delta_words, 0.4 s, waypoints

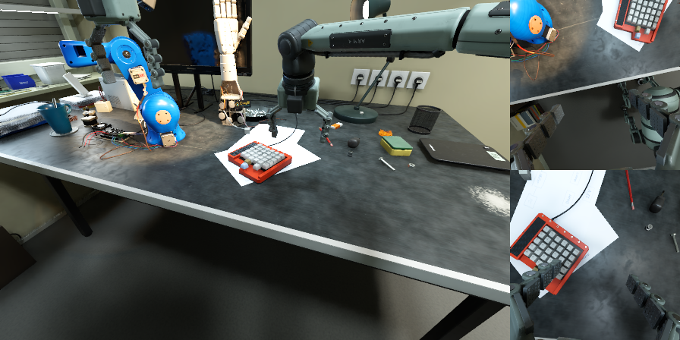R 117 247 527, 15 94 31, 94 -4 -34, 116. L -255 100 470, 0 100 0, 94 0 -33, 116. Camera 362, 0 56 83, 100 0 0

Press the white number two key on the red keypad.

R left 11 down 45 away 44 tipaway 5 tipright 2 L right 0 tipaway 0
